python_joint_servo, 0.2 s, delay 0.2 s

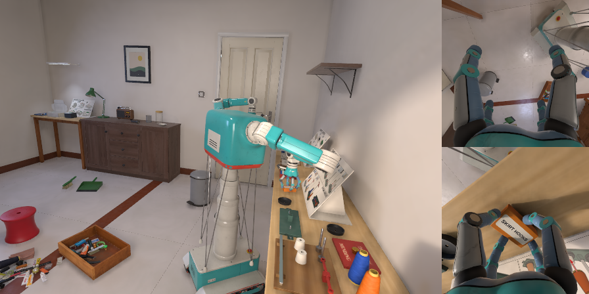R joints 50 61 -71 135 64 -84 106, 289 -232 806, -1 0 -100, 93 -38 -1, 69, tips 0 -40 124, 25 0 124, 0 42 123, -27 0 123. L joints 63 94 -42 122 -72 98 -42, 349 381 1056, 0 0 -100, 0 -100 0, 126, tips 0 73 123, 73 0 123, 0 -73 123, -73 0 123. Torso joints 426. Base. Camera -631 -1262 1373, 39 89 -25, 92 -39 5
right.servo_j([0.880, 1.072, -1.248, 2.355, 1.110, -1.469, 1.847])
right.gripper.move(0.069)
right.move_thumb(0.000, -0.040, 0.124)
right.move_index(0.025, 0.000, 0.124)
right.move_middle(0.000, 0.042, 0.123)
right.move_ring(-0.027, 0.000, 0.123)
left.servo_j([1.108, 1.642, -0.732, 2.136, -1.252, 1.714, -0.741])
left.gripper.move(0.126)
left.move_thumb(0.000, 0.073, 0.123)
left.move_index(0.073, 0.000, 0.123)
left.move_middle(0.000, -0.073, 0.123)
left.move_ring(-0.073, 0.000, 0.123)
torso.move(0.426)
base.move(0.000, 0.000, 0.000)

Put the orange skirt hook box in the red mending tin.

right.servo_j([1.001, 1.013, -1.164, 2.349, 1.258, -1.558, 1.920])
right.gripper.move(0.054)
right.move_thumb(0.000, -0.033, 0.123)
right.move_index(0.021, 0.000, 0.123)
right.move_middle(0.000, 0.032, 0.122)
right.move_ring(-0.019, 0.000, 0.121)
left.servo_j([1.108, 1.642, -0.732, 2.134, -1.252, 1.714, -0.742])
